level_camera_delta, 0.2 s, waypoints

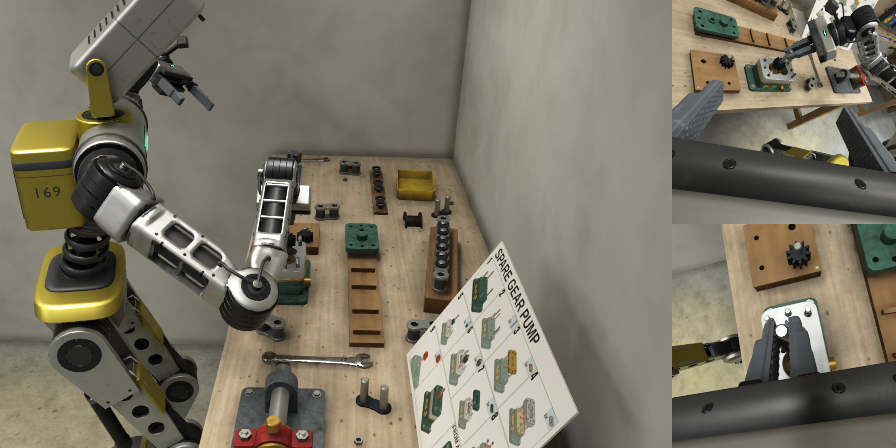R -94 668 1284, 0 79 61, 100 0 -1, 11. L -327 477 1510, 69 47 -54, -40 -37 -84, 110. Base. Camera 826, 1 47 88, 100 -2 0

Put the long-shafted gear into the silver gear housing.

R500509500500500500489 L499500500 B500500500
